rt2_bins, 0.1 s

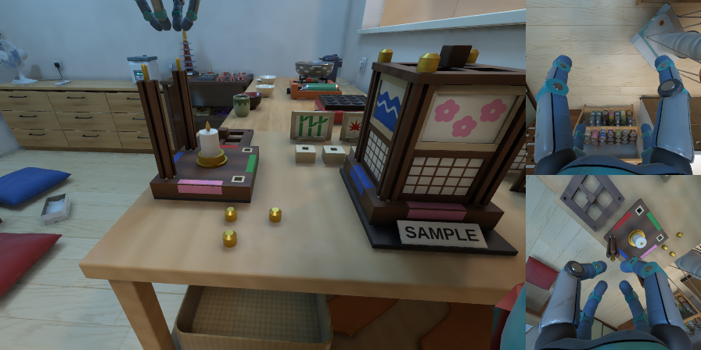R 586 -243 253, -2 0 -100, -71 71 1, 29, tips 0 -21 123, 22 0 123, 0 21 123, -21 0 123. L 337 381 332, 0 0 -100, 0 -100 0, 126, tips 0 73 123, 73 0 123, 0 -73 123, -73 0 123. Base. Head -41 30. Camera 146 -59 229, 66 -57 -50, -65 -76 0

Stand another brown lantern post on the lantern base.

0 128 128 128 128 128 128 197 128 128 128 128 128 128 128 128 128 128 128 128 128 128 128 128 128 128 0 128 128 128 128 128 128 128 128 128 128 128 128 128 128 127 128 128
